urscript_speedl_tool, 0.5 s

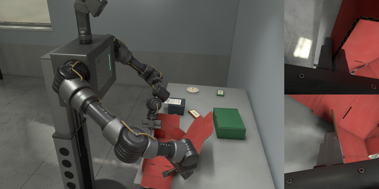R 158 876 902, -5 77 63, -62 -52 59, 0. L 34 887 1139, -10 86 -50, 98 0 -21, 3. Base. Camera 935, -1 46 89, 100 2 0

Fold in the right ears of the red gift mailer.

speedl(in_tool([-0.048, 0.087, 0.038, 0.49, 0.22, -1.03]), a=5) # right
rq_move(255) # right
speedl(in_tool([0.000, 0.000, 0.000, 0.00, 0.00, 0.00]), a=5) # left
rq_move(255) # left
set_base([0.000, 0.000, 0.000])
